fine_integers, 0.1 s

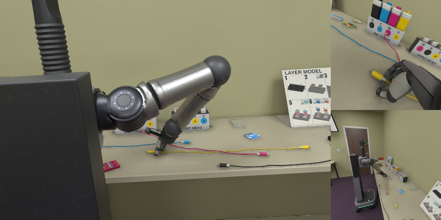R 416 -198 -2, 2 44 -90, 100 -5 0, 9, tips 15 25 91, 15 55 91, 5 37 62, -9 34 56. Base. Camera -587 -277 490, 96 2 -29, 1 -100 -6
41583,-19846,-161,-20228,-19171,-4707,865,1457,2453,9069,1452,5493,9125,531,3664,6248,-861,3378,5592,0,0,0

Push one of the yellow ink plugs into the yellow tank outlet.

41592,-19843,-156,-20228,-19166,-4714,285,1457,2853,9069,1552,5093,9225,529,3674,6268,-863,3378,5602,1,0,0
